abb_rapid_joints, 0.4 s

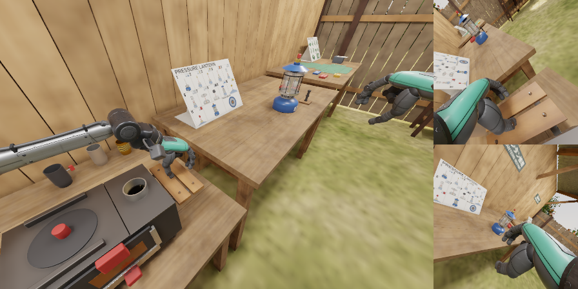R joints 123 98 -90 117 71 -47 27, 558 -416 367, 46 0 -89, 89 1 46, 46, tips 16 16 124, 24 77 126, 6 77 125, -10 40 66, -21 40 59. L joints 96 50 -84 105 80 -55 8, 557 88 168, -2 1 -100, -66 75 2, 49, tips 15 -14 124, 23 -78 125, 6 -78 125, -10 -41 61, -22 -40 56. Torso joints 148. Base. Head -3 23. Camera 206 -5 537, 79 -5 -61, -5 -100 1
T_ROB_R: MoveAbsJ [123.1,97.7,-89.8,117.3,71.2,-47.3,26.6], vmax, fine, tool0;
T_ROB_R: g_MoveTo 46.4;
T_ROB_R: Set_thumb [15.6,16.0,124.5];
T_ROB_R: Set_index [23.7,77.4,125.9];
T_ROB_R: Set_middle [6.4,77.4,125.2];
T_ROB_R: Set_ring [-9.8,40.2,66.1];
T_ROB_R: Set_little [-21.0,39.5,59.2];
T_ROB_L: MoveAbsJ [95.5,50.1,-83.7,105.2,80.3,-55.0,7.5], vmax, fine, tool0;
T_ROB_L: g_MoveTo 48.9;
T_ROB_L: Set_thumb [14.8,-14.2,124.1];
T_ROB_L: Set_index [23.3,-78.0,125.2];
T_ROB_L: Set_middle [6.4,-78.3,124.9];
T_ROB_L: Set_ring [-9.9,-41.0,61.3];
T_ROB_L: Set_little [-22.0,-40.4,55.9];
Set_torso [147.6];
Set_base [0.0,0.0,0.0];
Set_head [-2.9,23.0];

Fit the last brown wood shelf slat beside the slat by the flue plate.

T_ROB_R: MoveAbsJ [123.1,97.6,-89.8,117.3,71.1,-47.3,26.7], vmax, fine, tool0;
T_ROB_R: g_MoveTo 46.2;
T_ROB_R: Set_thumb [15.5,15.9,124.5];
T_ROB_R: Set_index [23.7,77.9,125.8];
T_ROB_R: Set_little [-20.8,39.5,59.2];
T_ROB_L: MoveAbsJ [95.5,50.1,-83.7,105.1,80.4,-54.9,7.4], vmax, fine, tool0;
T_ROB_L: g_MoveTo 45.8;
T_ROB_L: Set_thumb [14.9,-16.5,124.7];
T_ROB_L: Set_index [23.9,-76.9,124.9];
T_ROB_L: Set_middle [5.9,-77.5,124.8];
T_ROB_L: Set_ring [-9.8,-40.8,65.4];
T_ROB_L: Set_little [-21.9,-40.3,58.4];
Set_head [-2.1,23.3];
